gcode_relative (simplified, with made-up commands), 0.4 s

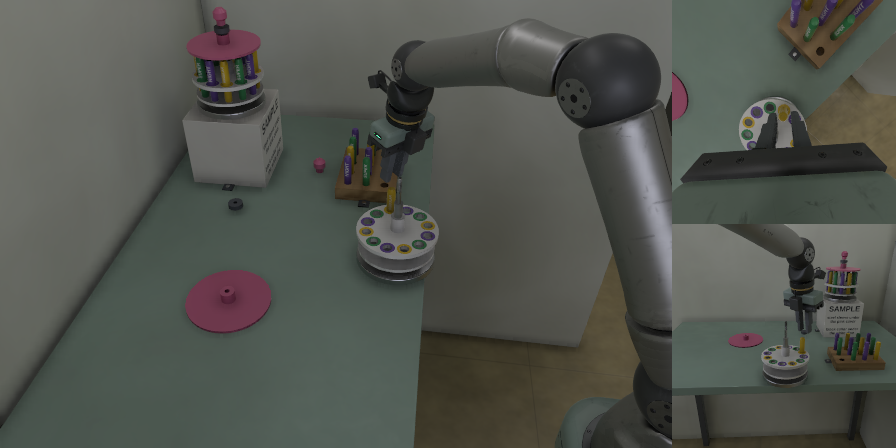R 428 -432 159, 14 -12 -98, -68 -73 0, 19. Base. Camera 378 486 767, 13 -77 -62, -99 -15 -2

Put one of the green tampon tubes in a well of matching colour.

G91 G1 X30.8 Y-69.1 Z21.6 A-1.7 B-1.1 C-3.0 S28.3
